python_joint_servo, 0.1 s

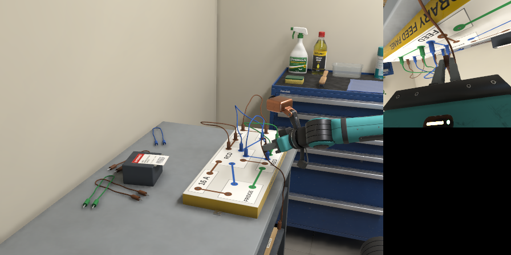R joints 21 -35 138 -54 31 65, 411 -236 107, 57 -67 -48, 76 65 0, 12. Base. Camera 721 1123 703, -3 -93 -35, -100 4 -1
arm.servo_j([0.374, -0.614, 2.409, -0.950, 0.534, 1.133])
arm.gripper.move(0.012)
base.move(0.000, 0.000, 0.000)

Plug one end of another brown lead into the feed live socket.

arm.gripper.move(0.000)
